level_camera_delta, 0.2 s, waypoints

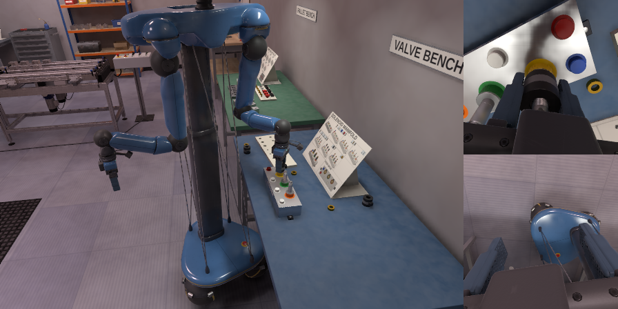R -555 806 1124, 0 100 0, -39 0 92, 94. L 216 856 1278, 0 100 0, 48 0 87, 42. Base. Camera 959, -2 52 86, 100 3 0

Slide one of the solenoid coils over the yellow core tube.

R500500500 L500505500500500500490
